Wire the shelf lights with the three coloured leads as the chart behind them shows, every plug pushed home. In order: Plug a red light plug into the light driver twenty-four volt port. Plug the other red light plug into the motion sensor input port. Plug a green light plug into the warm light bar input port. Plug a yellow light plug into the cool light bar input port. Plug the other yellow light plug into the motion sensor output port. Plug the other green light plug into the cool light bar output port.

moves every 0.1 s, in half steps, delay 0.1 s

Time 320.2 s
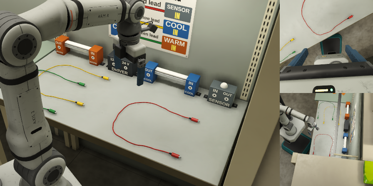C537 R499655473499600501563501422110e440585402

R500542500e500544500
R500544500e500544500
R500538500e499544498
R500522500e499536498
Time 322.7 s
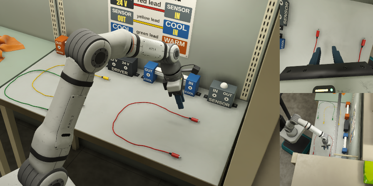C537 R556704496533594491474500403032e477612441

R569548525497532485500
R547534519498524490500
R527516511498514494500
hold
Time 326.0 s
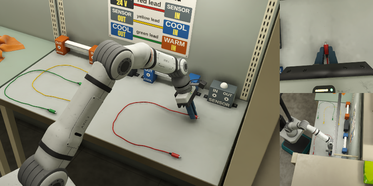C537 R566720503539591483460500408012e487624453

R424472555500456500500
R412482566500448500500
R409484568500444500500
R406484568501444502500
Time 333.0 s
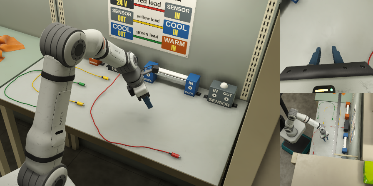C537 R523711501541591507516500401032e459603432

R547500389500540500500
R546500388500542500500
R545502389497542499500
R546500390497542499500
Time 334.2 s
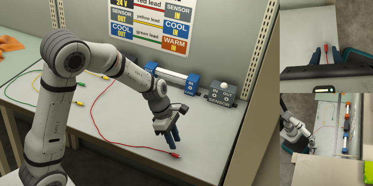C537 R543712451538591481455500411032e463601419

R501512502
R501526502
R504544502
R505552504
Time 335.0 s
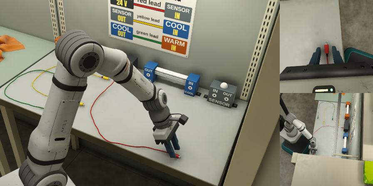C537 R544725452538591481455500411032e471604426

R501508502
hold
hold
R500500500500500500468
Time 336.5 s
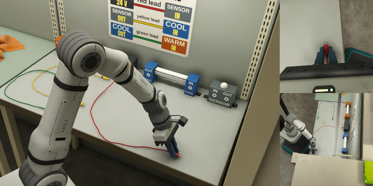C537 R544723452538591481456500410012e470603424

R533468550500464500500
R547482575500448500500
R557492589500436500500
R559494593500432500500
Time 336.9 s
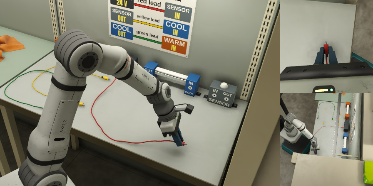C537 R552718464542591493485500401012e472605427

R559494595500432500500
R559494595500432500500
R558494594502430499500
R557494592502430499500
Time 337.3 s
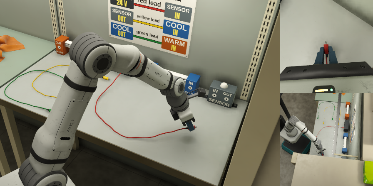C537 R564717484540591513533499406012e481610432

R557494592500432500500
R555496593501432502500
R553498590501438502500
R550500582502446499500
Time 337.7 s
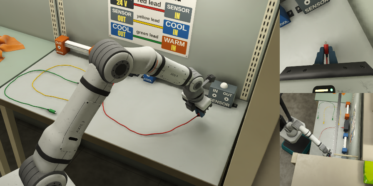C537 R576715504528591531574500433012e493621440

R546504573502462499500
R541508559502476499500
R530508543500486500500
R518506526500492500500
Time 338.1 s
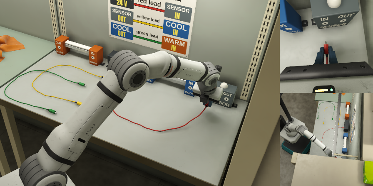C537 R585716518520591537588500453012e502632446

R508502512
hold
hold
R502498503
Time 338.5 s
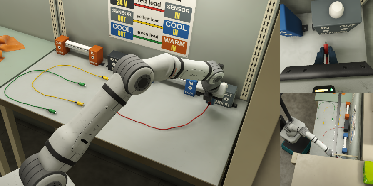C537 R587717520519591538589500455012e504634447

R507498510
R510498515
R513496518
R514496520
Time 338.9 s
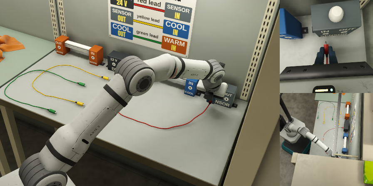C537 R589716523519591538589500455012e505637449

R512498521
R511498519
R509500516
R509500516
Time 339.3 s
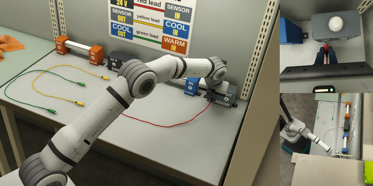C537 R591716527519591537589500455012e507641452

R510500518
R510500518
R510500518
hold
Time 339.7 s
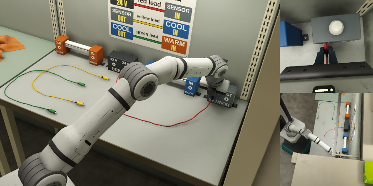C537 R592716528518591536589500455012e508644453

hold
hold
R502498503
R499498498
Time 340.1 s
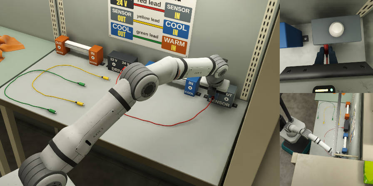C537 R592716529518591537589500455012e508644453

R498498497
hold
hold
R499498496500500500520
hold
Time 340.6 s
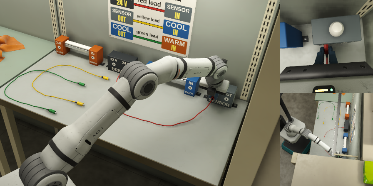C537 R592717529519591538589500455012e508643453

hold
hold
hold
hold
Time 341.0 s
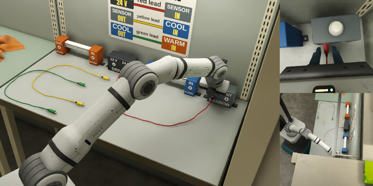C537 R592716528519591538589500455032e508643452

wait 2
R497490495
R490480492
R472470491500506500500
R448472495500514500500
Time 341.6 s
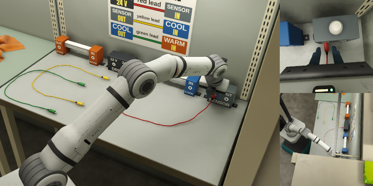C537 R589713527520591537588500453032e505639451

R421478506500522500500
R403490518500526500500
R393498525500530500500
R391500525500532500500
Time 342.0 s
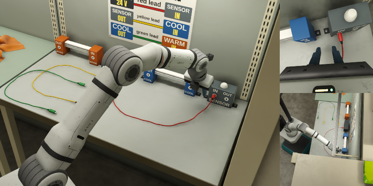C537 R571711530527590533578500438032e491626451

R388498524500532500500
R389500526500532500500
R391500525501532502500
R391500525501532502500
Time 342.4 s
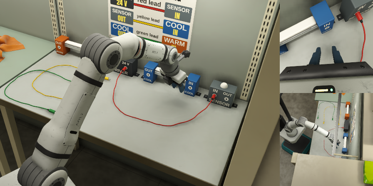C537 R547711535534590527562500422032e477618452

R391498525500534500500
R389500526500534500500
R389502523499532503500
R389500523501532502500
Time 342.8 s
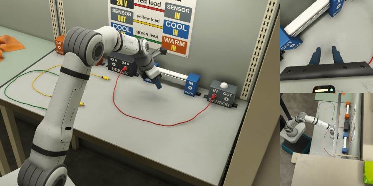C537 R524711540539590518542500409032e465616455

R389500523500532500500
R388500524500532500500
R391502525501534502500
R389502523501534502500
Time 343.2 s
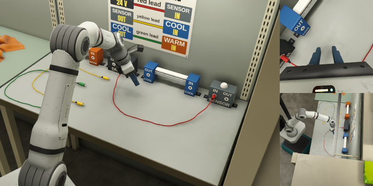C537 R501711545542590509520500402032e455616460

R388502524500532500500
R388500524500532500500
R388500524500532500500
R389502523501532502500
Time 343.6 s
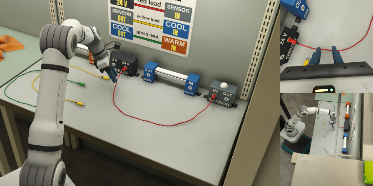C537 R478711550543590498496500400032e445620466

R388502524501532502500
R388500524500532500500
R392500524500530500500
R400502521501528502500
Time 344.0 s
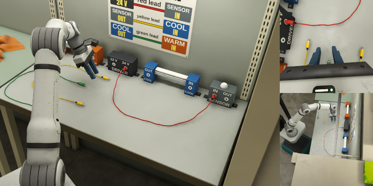C537 R454711555541590489473500404032e435627474

R424502516501522502500
R449500511500514500500
R476500504498508501500
hold
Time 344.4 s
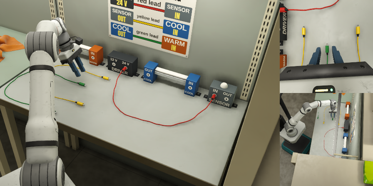C537 R442711557539591484462500407032e430632478

hold
hold
R500512500
R501526502500504500500
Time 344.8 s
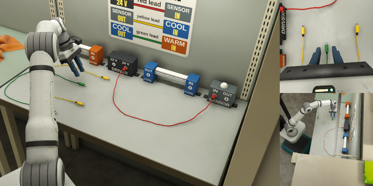C537 R442712557539591484462500408032e430632479

R503544501500508500500
R503554501500508500500
R502552499
R499540498500502500500
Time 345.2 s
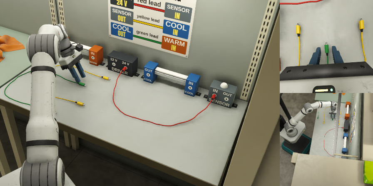C537 R443722558538591482458500409032e430636482

R499526498
R498516501
R500508500
R500502500
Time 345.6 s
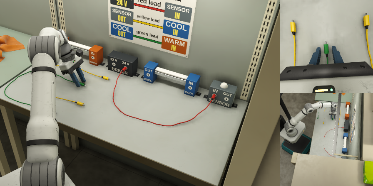C537 R443726557538591481457500410032e430638483

hold
R500498500500500500468
hold
hold
hold
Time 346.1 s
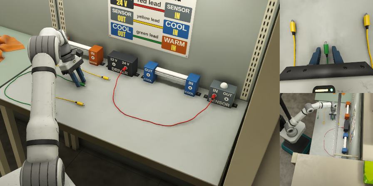C537 R443726557538591482457500410026e430638483

hold
hold
hold
hold
R500488500
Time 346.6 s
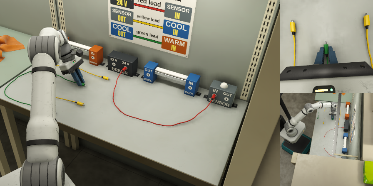C537 R443726557538591482457500410013e430638483

R501476502500498500500
R500462507500488500500
R502460513500474500500
R503468525500454500500
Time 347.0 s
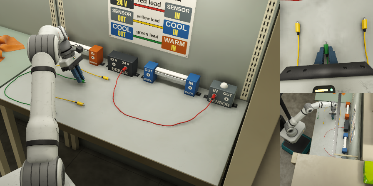C537 R443720559540591485466500406013e430635481

R504482534500436500500
R502490542500426500500
R502492542500424500500
R500492542500422500500
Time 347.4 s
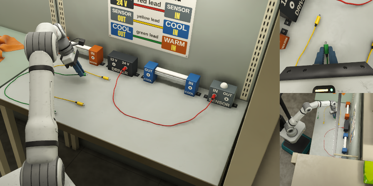C537 R444717567542591506515500401013e430631477

R500494542500422500500
R498492540500422500500
R499494540500424500500
R499494544500428500500
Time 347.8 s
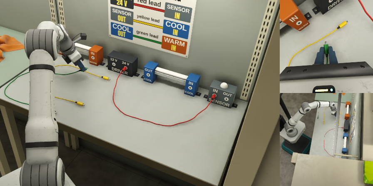C537 R443715575532591527565500424013e433627474

R503498547500436500500
R509504555500452500500
R514506559500468500500
R512508552500482500500
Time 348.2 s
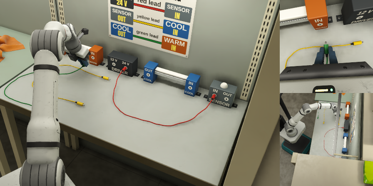C537 R445716587521591537588500452013e436631478

R510504535
R505500514501498502500
R502500503
hold
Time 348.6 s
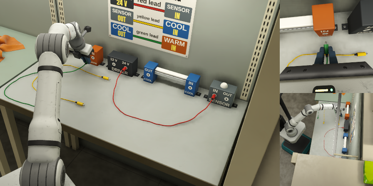C537 R446716591519591538590500455013e438634481

hold
R501500504
R504498509
R508498519
R510498522
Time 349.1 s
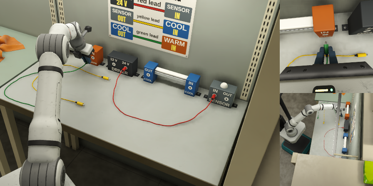C537 R447716593519591538589500455013e438636482

R510500522
R511500519
R511498519
R509500520
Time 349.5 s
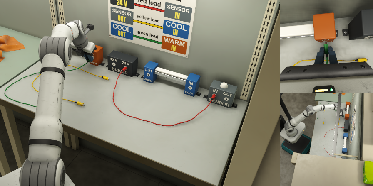C537 R449716597518591537589500455013e439640485

R509500520
R509500520
hold
R506498513
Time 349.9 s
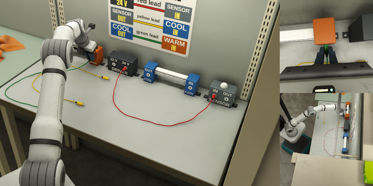C537 R450717598518591536589500455013e439643487

hold
hold
R503498505
R499498498
R498498497
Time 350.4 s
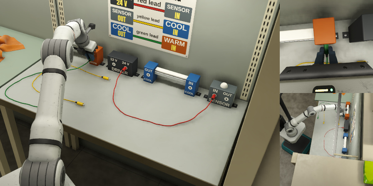C537 R450717598518591537590500455013e439642486

R498498497502500499500
hold
hold
R498498497500500500519
hold
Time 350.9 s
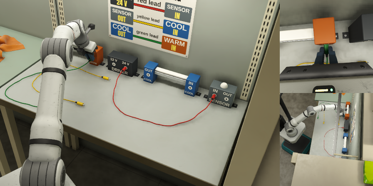C537 R450717598519591538589500455013e439641486

hold
hold
hold
hold
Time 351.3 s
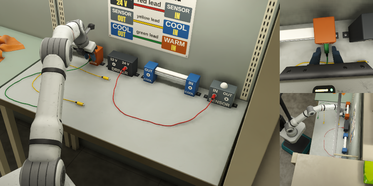C537 R449716598519591538589500455032e439641486

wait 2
R499490496
R498480490500502500500
R501470480500512500500
R507470471500528500500
R519480465500548500500
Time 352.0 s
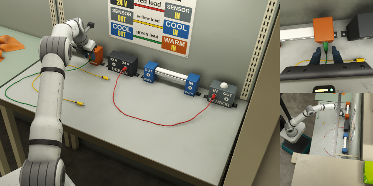C537 R450712595521591537587500450032e438637483

R531492461500564500500
R537500462500572500500
R538502459500574500500
R536502458500574500500
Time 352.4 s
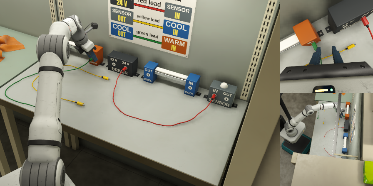C537 R456711587535591524556501417032e438637483

R536500458500576500500
R536500458499576498500
R536502458499574498500
R533502460500572500500
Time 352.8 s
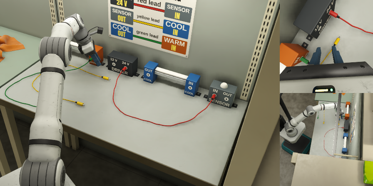C537 R463711578542591502505500400032e440642486

R530502462500568500500
R521500471500552500500
R514502481500534500500
R506498491
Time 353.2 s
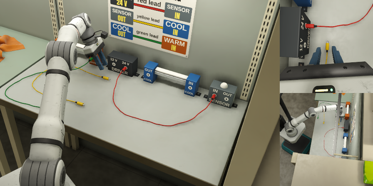C537 R469711571539591484462500407032e443646489

R501500497499504498500
hold
R500500500500500500500
R500502500
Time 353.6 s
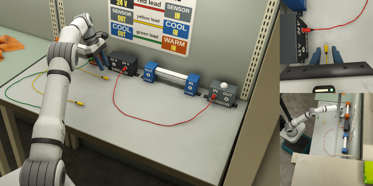C537 R469711571539590482459500409032e443647489

R500512500
R501526502500502500500
R501542502500504500500
R501554502500504500500
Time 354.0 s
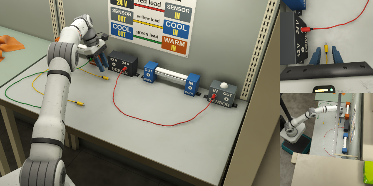C537 R470715571538591482458500409032e443648490

R501552502500504500500
R501540502
R500526500
R500516500
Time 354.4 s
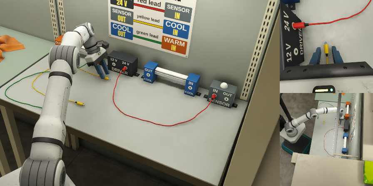C537 R470725571538591481455500410032e443652492

hold
R500502500
R499500498500500500468
hold
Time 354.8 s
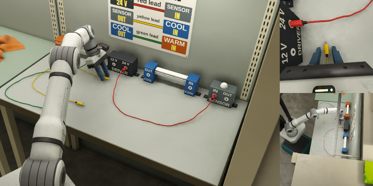C537 R470726571538591481456500410032e443652492

hold
hold
hold
hold
